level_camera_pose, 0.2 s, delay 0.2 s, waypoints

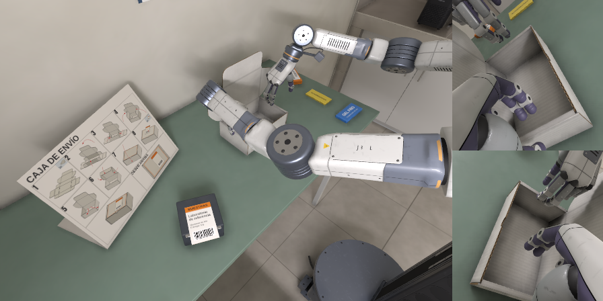R 206 612 829, 15 98 10, -82 18 -54, 85, tips 16 -3 125, 24 97 125, 6 97 125, -10 40 66, -21 39 60. L 38 661 697, 0 100 0, -67 0 -74, 36, tips 15 -22 124, 24 -72 125, 6 -72 126, -10 -40 66, -22 -39 59. Base. Camera 764, 0 75 66, 100 0 0
R552653457515598510418518446085t500500500i500500500m500500500r500500500l500500500 L509665424500600500433500426036t500500500i500500500m500500500r500500500l500500500 B500500500

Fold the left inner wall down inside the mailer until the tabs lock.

R564653460513599504407514466086i500501500m500500499r500499500l501500500 L509671424500600500433500425025t500495500i500505500m500506499
